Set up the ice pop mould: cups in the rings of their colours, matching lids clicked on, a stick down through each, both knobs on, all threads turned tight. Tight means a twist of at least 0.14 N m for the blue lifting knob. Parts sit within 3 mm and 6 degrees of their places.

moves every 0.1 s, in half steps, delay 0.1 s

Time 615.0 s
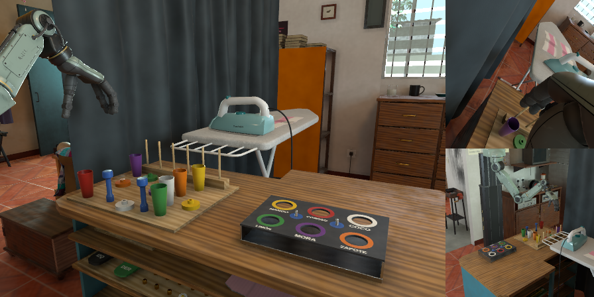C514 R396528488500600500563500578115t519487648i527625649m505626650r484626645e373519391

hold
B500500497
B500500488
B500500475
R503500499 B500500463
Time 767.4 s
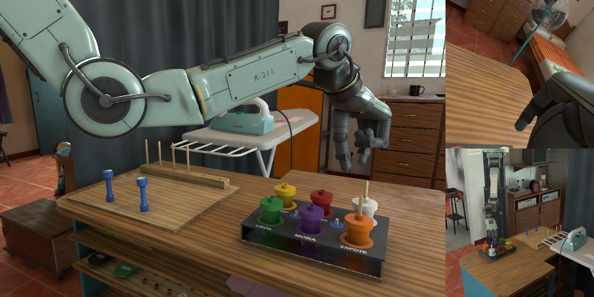C514 R566545405507600505585491552019t519528649i520581650m508553586r486549578e460509355

R408498584499492502500m500500502
R403498586499492502500t500503500m500500502
R402498588500492500500
R402498588499492502500
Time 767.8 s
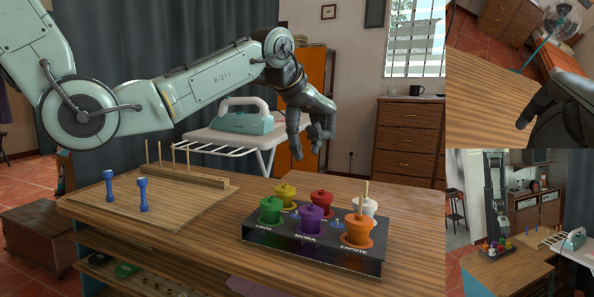C514 R545545424507600505582492556019t520530649i520582650m508552589r486549579e448515360

R405498587499492502500
R405498587500492500500
R403500586499490502500
R404498589499490502500
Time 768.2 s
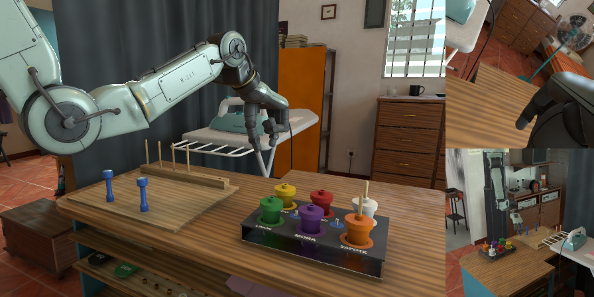C514 R524544443507600505579492561018t519531649i520582650m508552590r486549579e438517364

R404496589500492500500
R402498588502492501500
R403498586501492503500
R403496586499492502500
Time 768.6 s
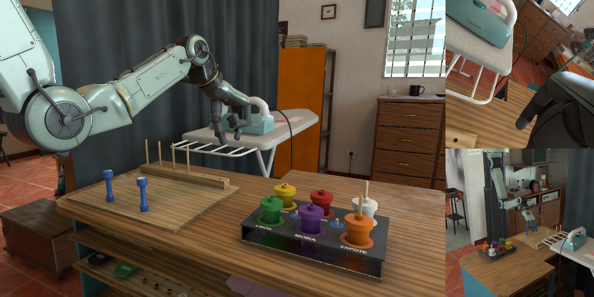C514 R502544462506600505575492566018t519531649i520582650m508552590r486549579e432518370

R404496589499492502500
R405498587500492500500
R417498576502492501500
R429500563502494501500
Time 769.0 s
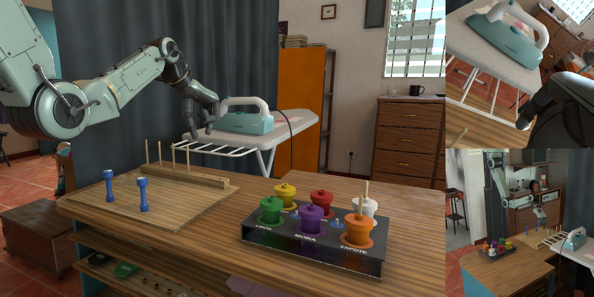C514 R481543482506600504571493570018t519531649i520582650m508552590r486549579e427515379

R450512543499494502500
R471526526
R488532511502496501500
R497528503
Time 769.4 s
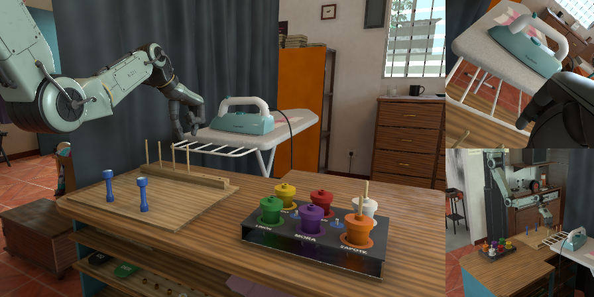C514 R471547490505600504568494573018t519531649i520582650m508552590r486549579e424514384

R501518498
hold
hold
hold
R500506500t500504500i500498500
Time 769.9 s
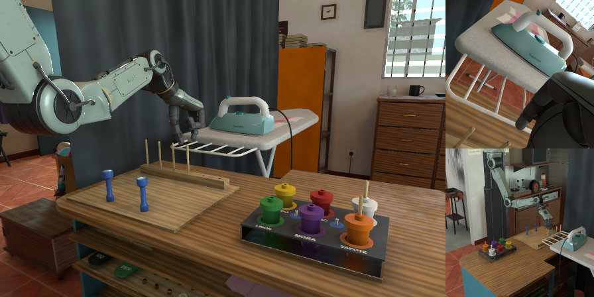C514 R471550490505600505568493573018t519531649i520582650m508552590r486549579e423514383

R500514500t500505500i500496500
R500524500t500505500
R502530501t500505500i500496500
R501526498t500505500i501496500
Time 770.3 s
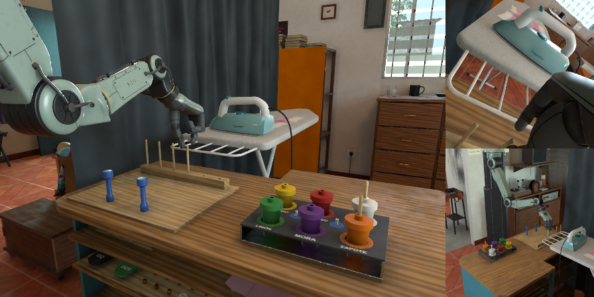C514 R471554490505600505568493573011t520536649i520579650m508552590r486549579e423514382

R501518498t500504500i501496500
R500510500t500505500i501496500
Rt500505500i500496500
Rt500505500i500496500
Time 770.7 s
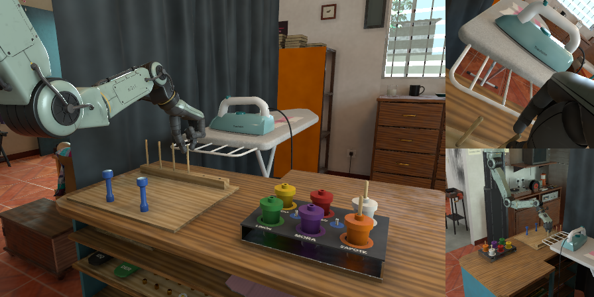C514 R471558490505600505568493573003t520541649i521574650m508552590r486549579e423515381

Rt500505500i500496500
Rt500505500i501496500
Rt500505500i501496500
Rt500501499i500499499
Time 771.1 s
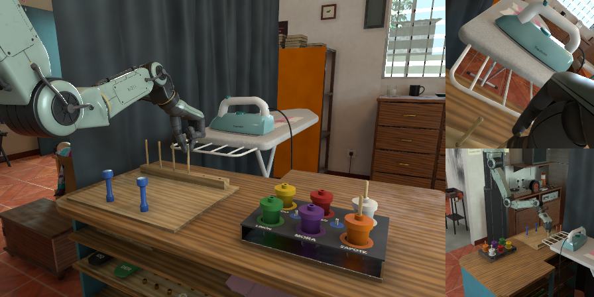C514 R471558490505600505568493573000t520547649i522570650m508552590r486549579e423515381

Rt500505498i500495498m500500498r500500499
R500498500t501508496i501492497m500499496r500500496
R500486500t501508497i501493498
R500472500t501506498i501494498m500500496r500500497
